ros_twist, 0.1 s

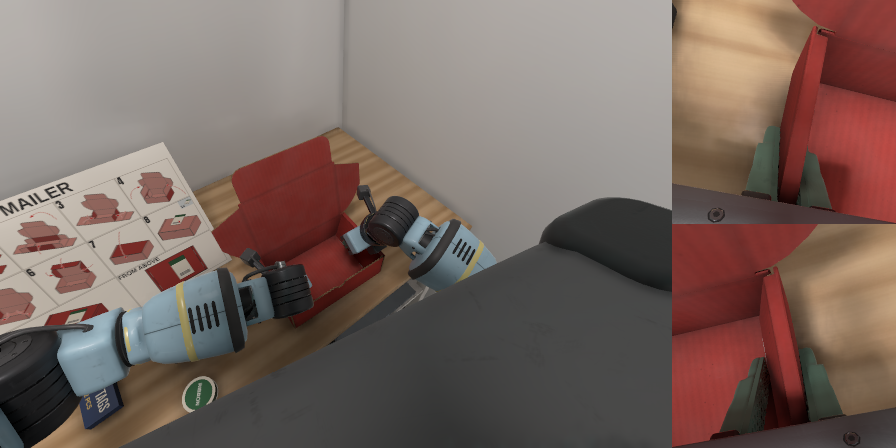R 494 -242 31, 49 10 -86, 17 -99 -2, 26. L 449 -25 22, 48 9 -87, 18 -98 0, 9. Base. Head -25 52. Camera 144 -31 614, 56 -26 -79, -42 -91 0

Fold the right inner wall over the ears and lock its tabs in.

right_twist: {linear: {x: 0.001, y: -0.016, z: 0.003}, angular: {x: 0.00, y: 0.00, z: 0.00}}
right_gripper: {position: 0.017}
left_twist: {linear: {x: 0.000, y: 0.000, z: 0.000}, angular: {x: 0.00, y: 0.00, z: 0.00}}
left_gripper: {position: 0.007}
cmd_vel: {linear: {x: 0.000, y: 0.000}, angular: {z: 0.00}}
head: {pan: 0.00, tilt: 0.00}
